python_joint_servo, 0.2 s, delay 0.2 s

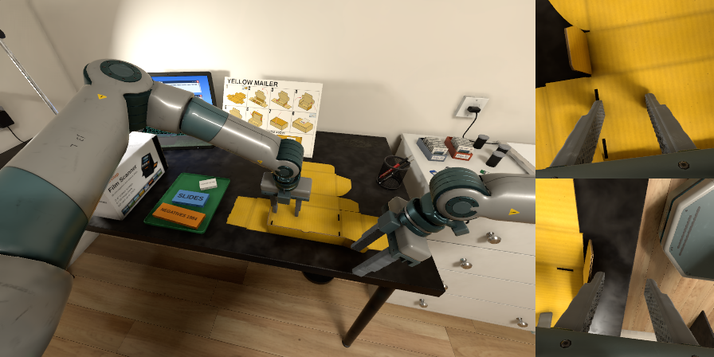R joints 101 50 -112 129 -88 53 -13, 471 -137 58, 1 38 -92, -100 2 0, 56. L joints 102 20 -118 106 -103 63 -91, 625 62 17, 28 0 -96, -1 -100 0, 57. Torso joints 564. Base. Head 12 40. Camera 135 17 559, 75 16 -64, 21 -98 0
right.servo_j([1.762, 0.865, -1.947, 2.246, -1.533, 0.932, -0.230])
right.gripper.move(0.056)
left.servo_j([1.785, 0.350, -2.064, 1.847, -1.792, 1.095, -1.586])
left.gripper.move(0.057)
torso.move(0.564)
base.move(0.000, 0.000, 0.000)
head.move(0.210, 0.697)

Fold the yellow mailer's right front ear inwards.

right.servo_j([1.717, 0.869, -1.966, 2.236, -1.580, 0.910, -0.236])
left.servo_j([1.766, 0.343, -2.072, 1.833, -1.794, 1.087, -1.591])
left.gripper.move(0.058)
torso.move(0.562)
base.move(0.000, 0.000, -0.001)
head.move(0.208, 0.697)
